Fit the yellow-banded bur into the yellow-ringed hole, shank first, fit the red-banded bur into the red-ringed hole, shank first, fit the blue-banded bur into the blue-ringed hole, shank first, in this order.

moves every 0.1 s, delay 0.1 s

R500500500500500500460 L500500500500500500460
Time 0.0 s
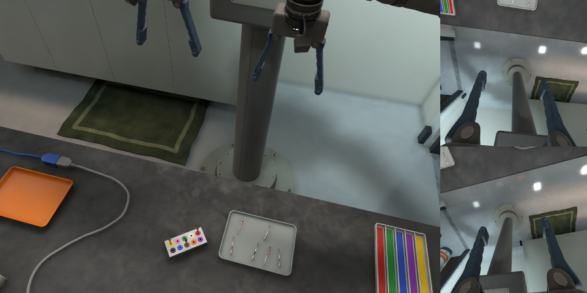C552 R471616414500600500405500531124e401572455 L538622390500600500405500530124e620570382

R500502496500500500460 L499502497500500500460
R500504491499499500460 L498504491499501500460
R501509479498499500500 L495509479497502501460
R501515465496498501500 L491515466495503502460
R502521452494497501460 L488521453494504503460
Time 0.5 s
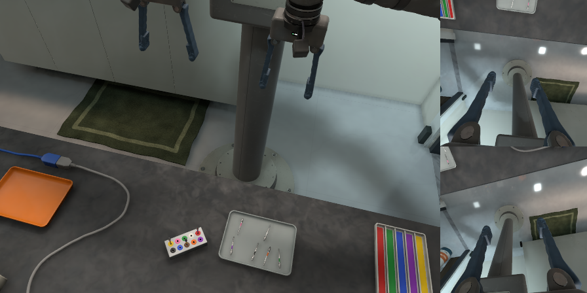C552 R471618410500600499405501530095e402572454 L537624386499600498405500531079e620570381

R501525443493496502460 L486525444492505504460
R502526438492495502460 L485528440490505505469
R502527436491495502460 L485529437489506505500
R502528434490495502460e516519476 L485529436488507505500
R501528434489495502460 L484529436488507505500
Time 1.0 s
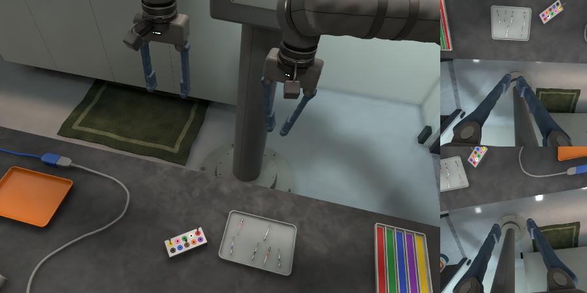C552 R472628386498599490403501524050e407575445 L531635363494599488407499538014e619575380

R501529434489494502470 L484528436488507506500
R502528434489494502500 L484528436488507506500e494527495
R502528434489494502500 L484528436488507506500
R502528433489494502500 L484528435488506506500
R501528434489495502500 L485528438489506505500
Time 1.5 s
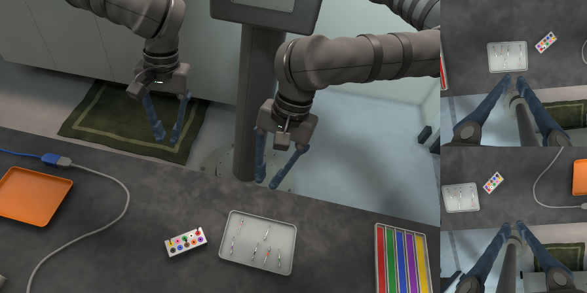C552 R473640360497597477401501516014e415583435 L525646337485595474412499547014e616584378

R502527434489495501500e524526480 L486526441490505505500
R502528434489495501500e526521480 L488522452492504504500
R502528434489495501500e530517479 L491516464494503503500
R502527437490495502500e532516479 L494510478
R502526442491496502500 L497504488
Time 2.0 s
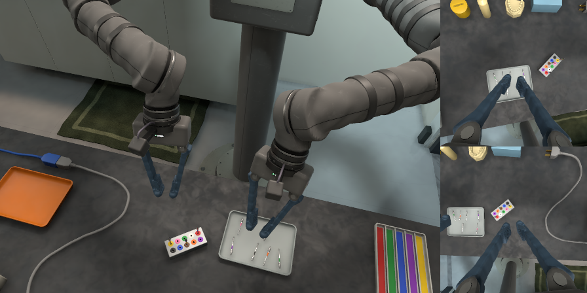C552 R474651333498593465400501509014e426591426 L520655317479591466415500553014e610593376

R501524455493497501500
R501521472
R500516486497499500500
hold
R500505498
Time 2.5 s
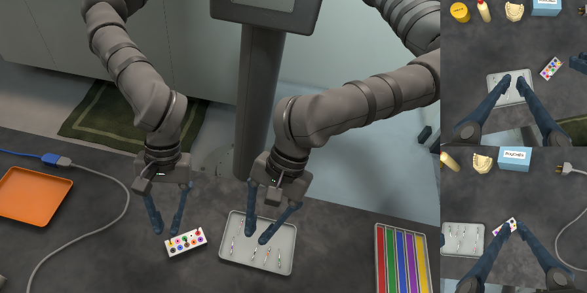C552 R474660319498591458400500506014e437597420 L520656315478591464415500553014e609594376

hold
hold
hold
hold
R500505499
R500510499
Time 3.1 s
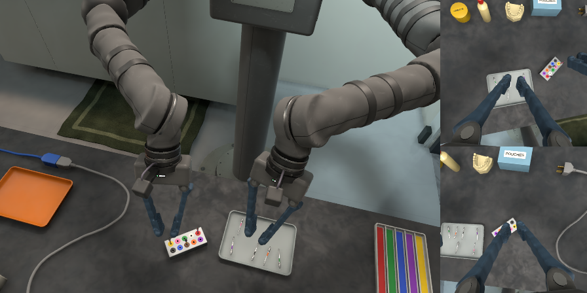C552 R475661319498591458400500505014e437598420 L520656315478591464415500553014e609594376

R501516499
R501519499
R501519499
R501517500
R500514500
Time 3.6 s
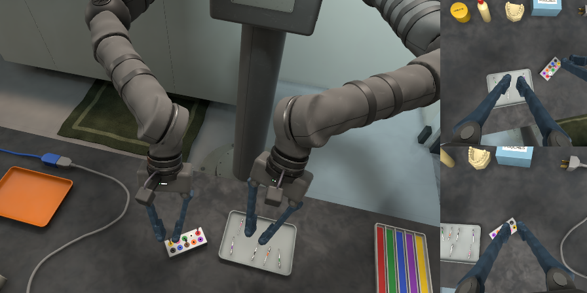C552 R475667318498591458400500506014e438601420 L520656315478591464415500553014e609594376

R500512500
hold
hold
R500501500
R500500500500500500486
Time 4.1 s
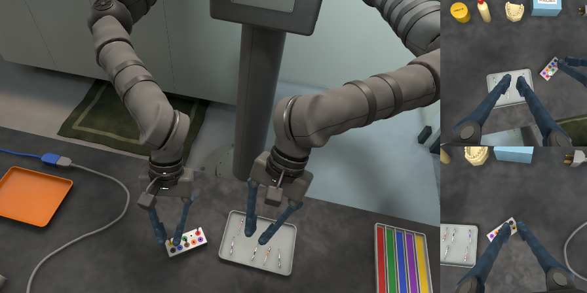C552 R475671318498591458400500506014e438604420 L520656315478591464415500553014e609594376

hold
R500500500
hold
hold
hold
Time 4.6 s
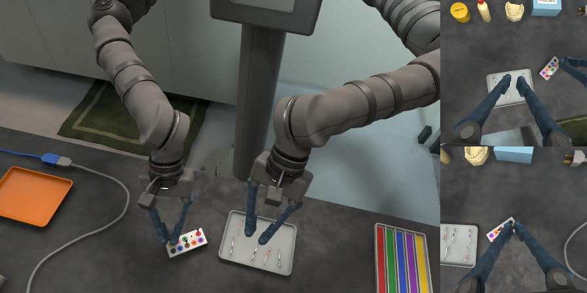C552 R475671318498591458400500506003e438604420 L520656315478591464415500553014e609594376

hold
hold
R500498500
R500496500
R500494500
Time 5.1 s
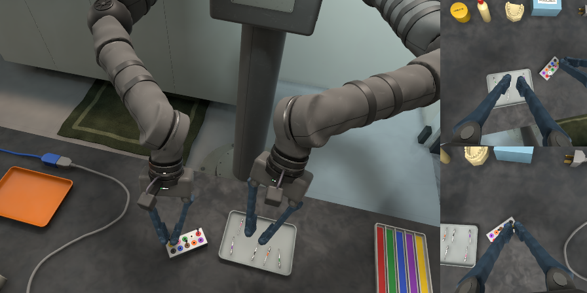C552 R475671318498591458400500506003e438604420 L520656315478591464415500553014e609594376

R500495500
R500496500
hold
hold
hold
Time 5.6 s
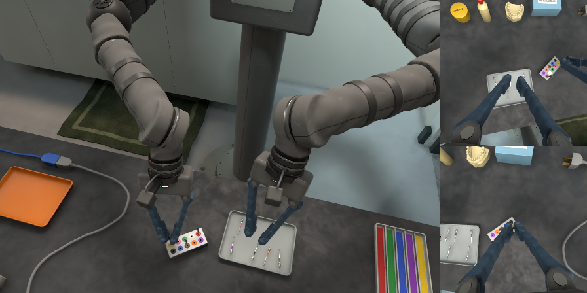C552 R475669318498591458400500506003e438602420 L520656315478591464415500553014e609594376

R500496500 L495501501
R500490500 L489502501
R499477501 L477503502
R496468503 L466504502
R482467512e478484510 L454506504
R467475523 L446507504
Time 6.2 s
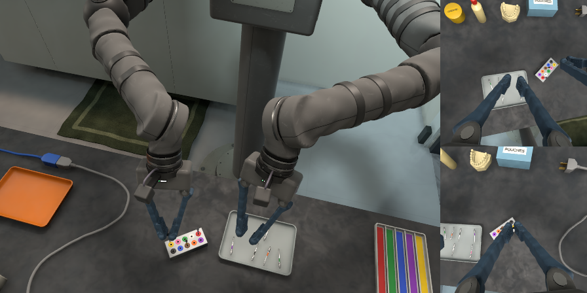C552 R474663319498590457400500506003e437599420 L514657316478591465415500553014e604594375

R454484532 L441508504
R448492537 L440508505
R449496537 L446509504
R453498534 L454511504
R464499526 L469512502
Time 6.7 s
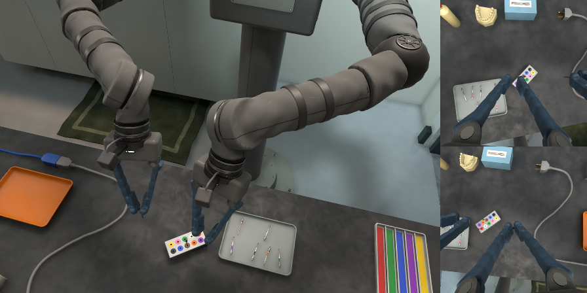C552 R458656330498590457400500506003e419595431 L491660317478591465415500553014e582596375

R475499518 L483512502
R486500510 L494509500
L498506500
L499503500
hold
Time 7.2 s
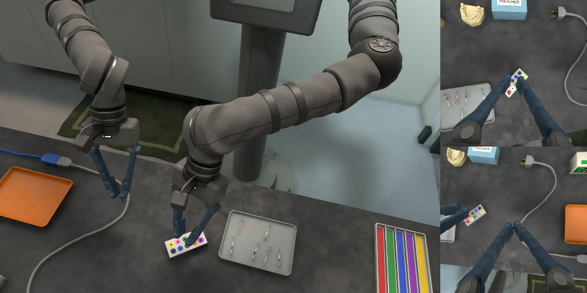C552 R447656337498591458400500505003e410595439 L484664317478591464415500553014e573598376

hold
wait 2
L500504500
L500509500e500509501
L500513500
L500514501
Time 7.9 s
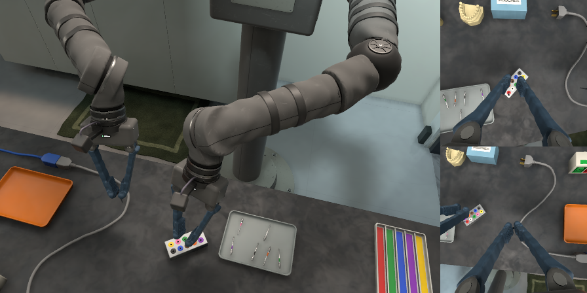C552 R447656338498591458400500506003e410595439 L483666318478591464415500553014e573599376

L500514500
L500512500
L500509500
hold
hold
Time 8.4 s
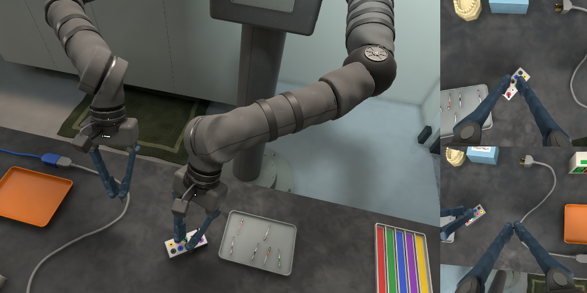C552 R447656338498591458400500506003e410595439 L483671318478591464415500553014e573603377

L500500500500500500486
L500500500
hold
hold
hold
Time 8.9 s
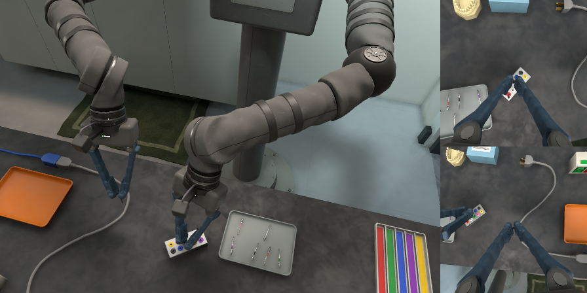C552 R447656338498591458400500506003e410595439 L483671318478591464415500553004e573603377

hold
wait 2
L500497500
L500493500
L500489500
L499486500
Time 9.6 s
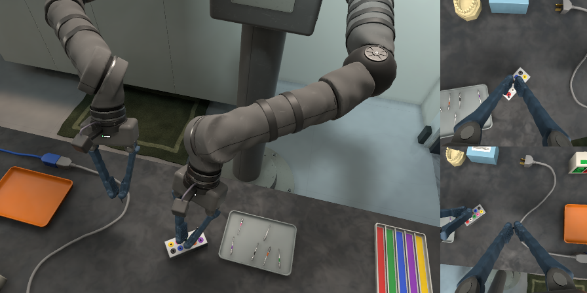C552 R447656338498591458400500506003e410595439 L483670318478591464415500553004e573602377

L491484501
L483483501
L476489502
L476498502
L482505501
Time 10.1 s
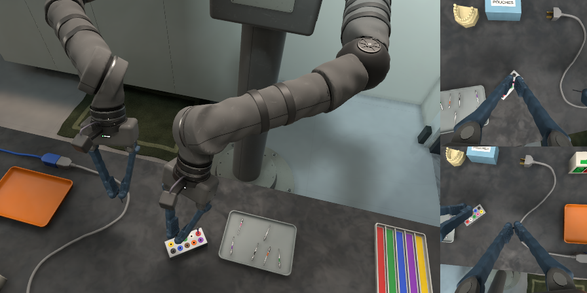C552 R447656338498591458400500506003e410595439 L478664318478591465415500553004e569599378

L490508500499500500500
L496507500
hold
hold
L500501500
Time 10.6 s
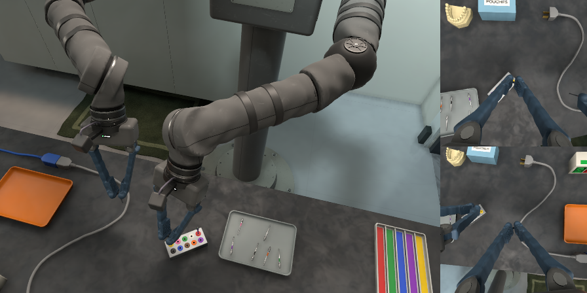C552 R447656338498591458400500506003e410595439 L475667318478591464415500553004e563600379

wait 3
L500501500
L500503500
L500504501
L500505501
L500505500
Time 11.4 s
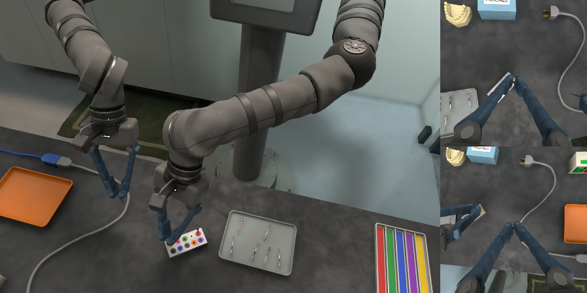C552 R447656338498591458400500506003e410595439 L475668318478591464415500553004e563601379

L500505500
L500506500
L500507500
L500507500
L500506500
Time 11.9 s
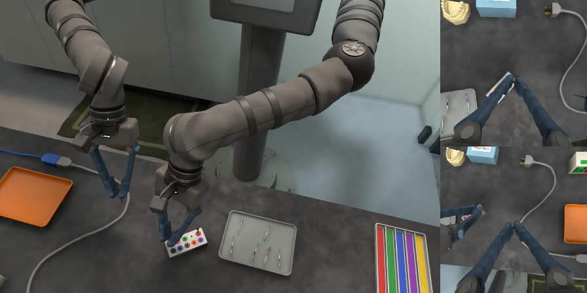C552 R447656338498591458400500506003e410595439 L475670318478591464415500553004e563602379

L500504500
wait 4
L500501500500500500510
L500501500500500500508
hold
hold
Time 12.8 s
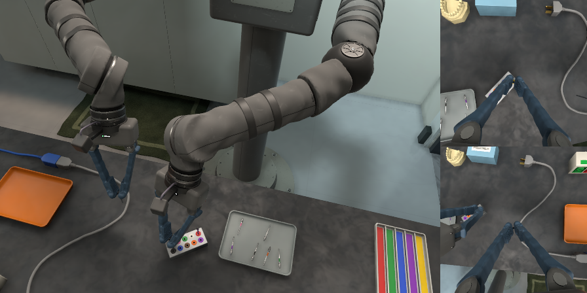C552 R447656338498591458400500506003e410595439 L475671318478591464415500553004e563603380

hold
hold
L499497500
L500492500
L501484500500498500500
L503475501500495500500
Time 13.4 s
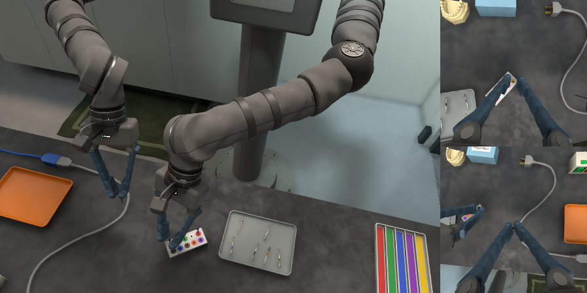C552 R447656338498591458400500506003e410595439 L475670318478591464415500553014e563602380

L507473503500491500500
L515478505500486500500e511487495
L522487508500482500500
L525494509500480500500
L527498511500479500500
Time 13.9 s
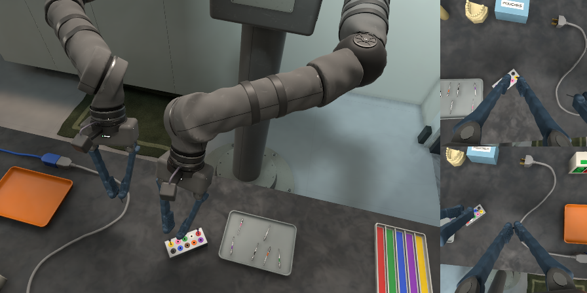C552 R447656338498591458400500506003e410595439 L480662320484590460407500538014e566597378

L529501511501479500500
L526504509501482500500
L517508506501488500500
L509509504
L504508502
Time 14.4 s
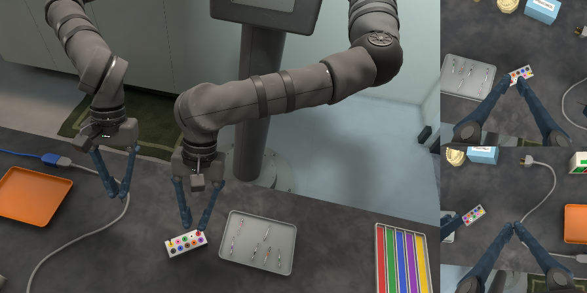C552 R447656338498591458400500506003e410595439 L489663324493591458401499515014e573595376

L501504501500499499500
L500502500
hold
hold
hold
hold
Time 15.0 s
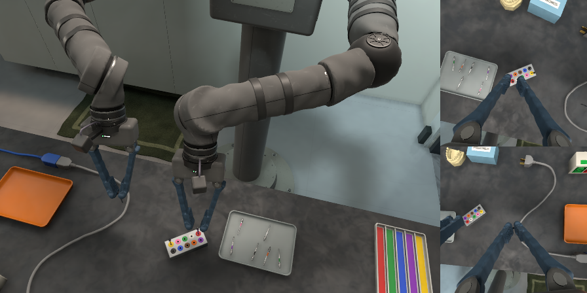C552 R447656338498591458400500506003e410595439 L490665324495591458401500513014e572596376

L500504500
L500508500
L500513500
L500514500
L500514500
L500512500
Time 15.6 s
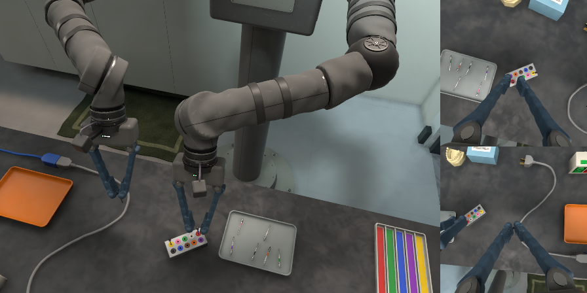C552 R447656338498591458400500506003e410595439 L490668324495591458401500513014e572598377

L500508500
hold
hold
L500501500500500500486
hold
hold
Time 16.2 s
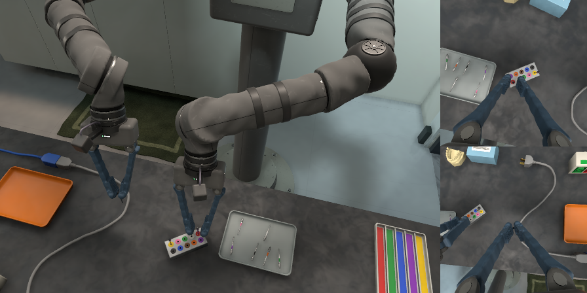C552 R447656338498591458400500506003e410595439 L490671324495591458401500513014e572599377

hold
hold
hold
hold
hold
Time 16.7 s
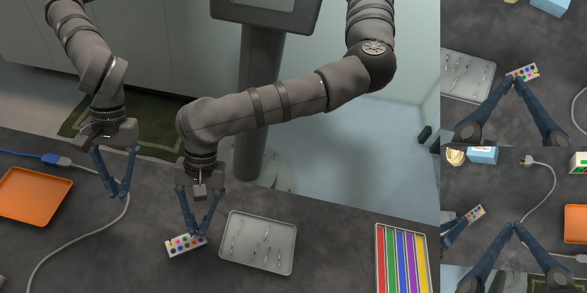C552 R447656338498591458400500506003e410595439 L490671324495591458401500513004e572600377

L500497500
L500495500
L500494500
L500495500
hold
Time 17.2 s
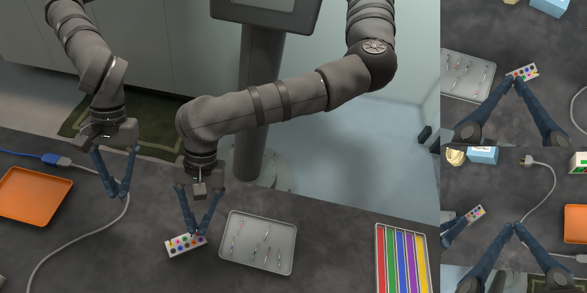C552 R447656338498591458400500506003e410595439 L490670324495591458401500513004e572599377

L500498500
hold
hold
hold
R505500498 L500495500
R512500496 L500489500500501500500
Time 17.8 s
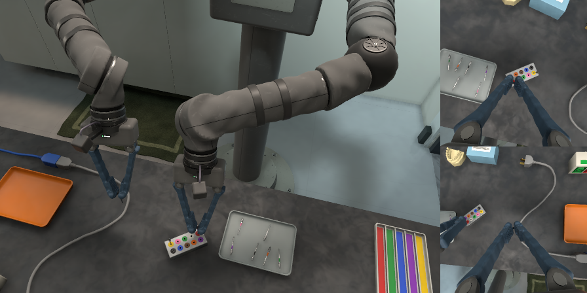C552 R447656338498591458400500506003e410595439 L490669324495591458401500513004e572598377

R526500492e514503486 L501477500500504500500
R538500488 L505468498500507500500
R551501484 L520468493500512500500e533486494
R559501482 L537475488501517500500
R563501480 L551486483501520500500
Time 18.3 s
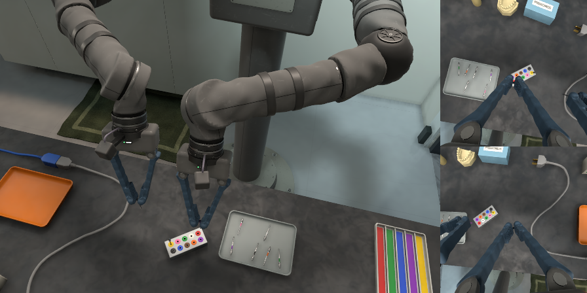C552 R460656333498591458400500506003e417595433 L493659323491591458402501522004e576593376

R564502480 L557492481500521501500
R562505481 L556496481500520500500
R557510482 L552498483500517500500
R542519487 L541498487500513500500
R525526493e522509490 L529499491500508500500
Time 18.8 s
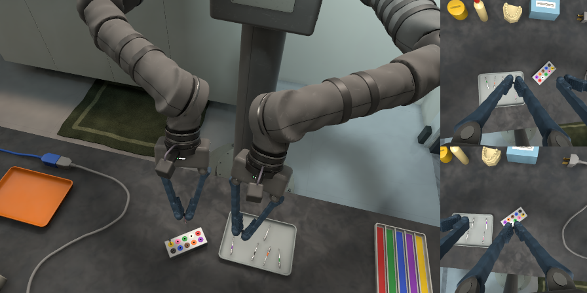C552 R485658326498591458400500506003e435595421 L515656316480591463412500548004e602592375

R511524497 L516499495
R503519499
R501511500
R500506500
hold
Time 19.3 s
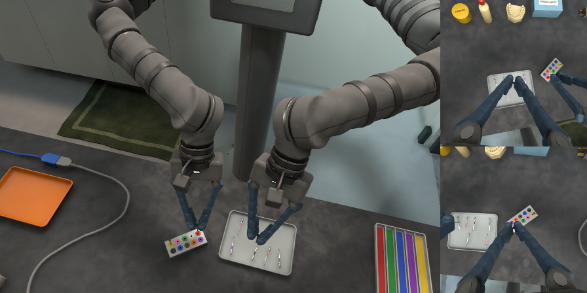C552 R489666325498591458400500506003e441599418 L520656314478591464415500552004e609593376

hold
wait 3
R500501500
R500503501
R500505501
R500505501
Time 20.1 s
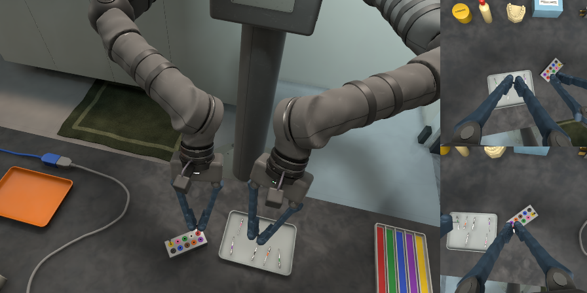C552 R489667325498591458400500506003e441599418 L520656314478591464415500552004e609592376

R500505500
R500506500
R500507500
R500508500
R500507500
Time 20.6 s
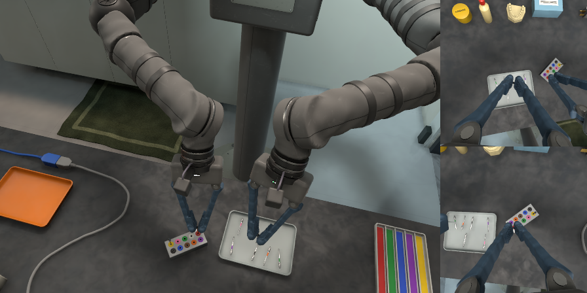C552 R489669325498591458400500506003e441600419 L520656314478591464415500552004e609592376

R500506500
R500504500
hold
hold
R500502500500500500510
R500502500500500500508
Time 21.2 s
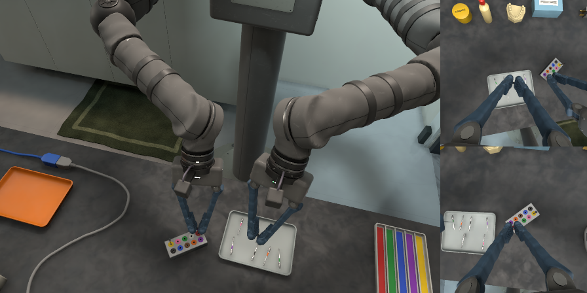C552 R489671325498591458400500506003e441601419 L520656314478591464415500552004e609592376

hold
hold
R500497500
R500492500
R498482501 L497500500
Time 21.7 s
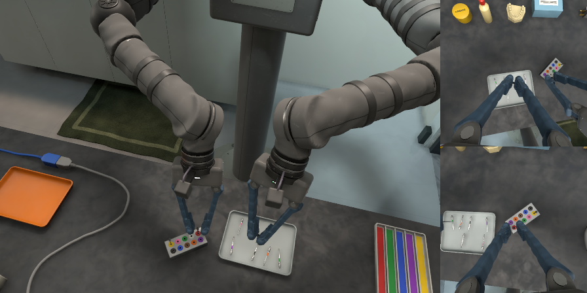C552 R489671325498591458400500506014e441602419 L520656314478591464415500552004e609592376

R494471502 L493500500
R482468506 L482501501500499500500
R465474511 L470501502500498500500
R451483516 L457501502500497500500
R442489518e456495527 L446501502500496500500e447503497
